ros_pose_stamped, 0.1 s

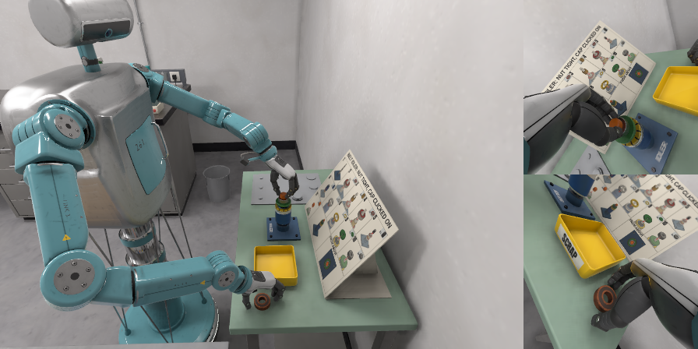R 466 -299 836, 0 0 -100, 92 39 0, 64, tips 15 7 124, 21 86 125, 4 86 125. L 547 -3 988, 1 0 -100, -92 39 -1, 15, tips 14 -30 124, 20 -61 125, 4 -60 124. Base. Camera 482 -778 1552, -1 85 -53, 100 -1 -3
right_pose: {position: {x: 0.4663, y: -0.2989, z: 0.8358}, orientation: {x: 0.554, y: 0.833, z: -0.002, w: 0.000}}
right_gripper: {position: 0.0644}
right_thumb: {thumb_x: 0.0150, thumb_y: 0.0069, thumb_z: 0.1243}
right_index: {index_x: 0.0209, index_y: 0.0864, index_z: 0.1253}
right_middle: {middle_x: 0.0043, middle_y: 0.0862, middle_z: 0.1249}
left_pose: {position: {x: 0.5471, y: -0.0033, z: 0.9885}, orientation: {x: -0.551, y: 0.834, z: -0.002, w: 0.003}}
left_gripper: {position: 0.0153}
left_thumb: {thumb_x: 0.0144, thumb_y: -0.0303, thumb_z: 0.1239}
left_index: {index_x: 0.0203, index_y: -0.0608, index_z: 0.1251}
left_middle: {middle_x: 0.0039, middle_y: -0.0604, middle_z: 0.1245}
base: {forward: 0.0000, left: 0.0000, turn_left: 0.000}

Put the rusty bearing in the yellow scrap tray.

right_pose: {position: {x: 0.4669, y: -0.2988, z: 0.8357}, orientation: {x: 0.553, y: 0.833, z: -0.002, w: 0.000}}
right_gripper: {position: 0.0647}
right_thumb: {thumb_x: 0.0152, thumb_y: 0.0070, thumb_z: 0.1243}
right_index: {index_x: 0.0205, index_y: 0.0862, index_z: 0.1253}
right_middle: {middle_x: 0.0043, middle_y: 0.0860, middle_z: 0.1249}
left_pose: {position: {x: 0.5461, y: -0.0026, z: 0.9780}, orientation: {x: -0.552, y: 0.834, z: 0.000, w: 0.002}}
left_gripper: {position: 0.0008}
left_thumb: {thumb_x: 0.0166, thumb_y: -0.0545, thumb_z: 0.1149}
left_index: {index_x: 0.0200, index_y: -0.0430, index_z: 0.1179}
left_middle: {middle_x: 0.0045, middle_y: -0.0523, middle_z: 0.1215}
base: {forward: 0.0000, left: -0.0001, turn_left: 0.000}
